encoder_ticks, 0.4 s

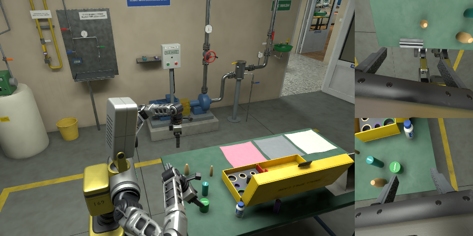R joints 136 62 -105 144 -92 82 81, 358 -197 214, 58 0 -81, 1 -100 0, 70. L joints 115 51 -84 104 -67 110 46, 390 221 252, 0 0 -100, -21 -98 0, 110. Torso joints 366. Base. Camera 64 -861 1037, 26 83 -49, 95 -30 -2
3592,2756,852,3683,998,2986,2966,70,3356,2624,1088,3234,1281,3296,2573,110,366,0,0,2048

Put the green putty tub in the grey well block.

3592,2757,852,3684,998,2986,2967,70,3356,2624,1088,3234,1282,3296,2573,110,366,18,0,2048
